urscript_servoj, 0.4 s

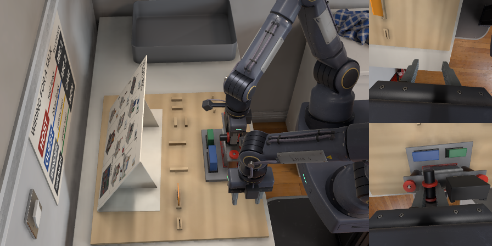R joints -25 32 6 106 -25 54 47, 400 -42 154, 0 0 -100, 0 -100 0, 20. L joints -3 14 6 110 -24 61 -68, 399 207 199, 0 0 -100, -100 0 0, 50. Torso joints 514. Base. Camera 596 826 1263, -3 -64 -77, -100 5 0
servoj([-0.4327, 0.5652, 0.0982, 1.8557, -0.4437, 0.9497, 0.8214]) # right
rq_move(210) # right
servoj([-0.0553, 0.2521, 0.1046, 1.9245, -0.4263, 1.0630, -1.1894]) # left
rq_move(139) # left
set_torso([0.514])
set_base([0.000, 0.000, 0.0000])

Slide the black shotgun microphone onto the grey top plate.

servoj([-0.4269, 0.5736, 0.0967, 1.8374, -0.4430, 0.9559, 0.8102]) # right
rq_move(255) # right
set_base([0.000, 0.000, -0.0002])
